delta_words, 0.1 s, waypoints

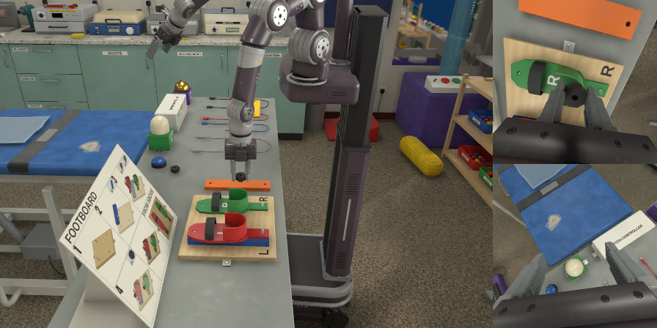R -340 378 1567, -56 78 28, 44 0 90, 91. L -15 650 1086, 0 100 2, 100 0 1, 32. Base. Camera 1571, 0 49 87, 100 0 0

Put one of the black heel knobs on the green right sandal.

R right 0 L right 59 down 10 near 33 ccw 36 close 32 B500500500
